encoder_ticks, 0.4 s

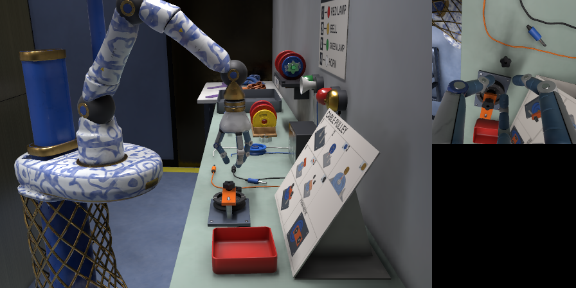R joints 0 26 21 108 -12 49 13, 478 126 966, 0 0 -100, 97 23 0, 36, tips 0 -27 146, 22 13 146, -22 13 146. Torso joints 555. Base. Camera 1038 -883 1345, -51 82 -27, 85 52 -3
2053,2339,2287,3274,1915,2601,2197,36,0,-27,146,22,13,146,-22,13,146,555,0,0,2048

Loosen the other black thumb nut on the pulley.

1970,2330,2137,3270,1998,2599,2702,39,0,-27,147,24,14,146,-24,14,146,555,0,0,2048
